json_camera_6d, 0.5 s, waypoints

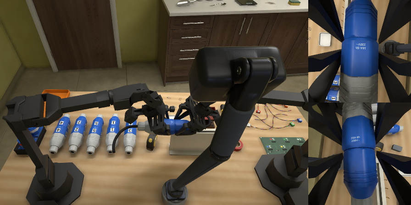R 87 92 775, -61 62 49, -4 -65 76, 66. L 50 93 776, 41 62 67, 2 73 -68, 56. Camera 836, 2 -72 -70
{"right": {"position": [0.087, 0.092, 0.775], "rotation": [-0.790, -0.449, -0.418, -0.037, -0.646, 0.763], "gripper": 0.066}, "left": {"position": [0.050, 0.093, 0.776], "rotation": [0.914, -0.288, -0.287, 0.017, 0.732, -0.681], "gripper": 0.056}}

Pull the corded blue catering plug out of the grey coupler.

{"right": {"position": [0.087, 0.092, 0.776], "rotation": [-0.791, -0.448, -0.417, -0.037, -0.646, 0.762], "gripper": 0.044}, "left": {"position": [0.050, 0.094, 0.776], "rotation": [0.914, -0.287, -0.286, 0.017, 0.732, -0.681], "gripper": 0.046}}
